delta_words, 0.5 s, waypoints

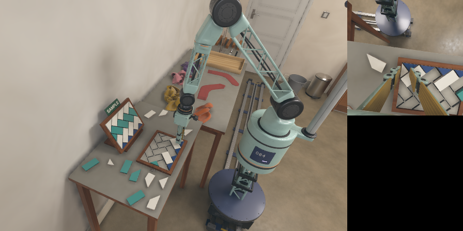R 143 1036 993, 0 100 0, -38 0 -93, 34. Base. Camera 1084, 6 65 76, 100 -10 0

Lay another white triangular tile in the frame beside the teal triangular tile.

R left 10 up 27 near 30 cw 9 open 15 B499500500
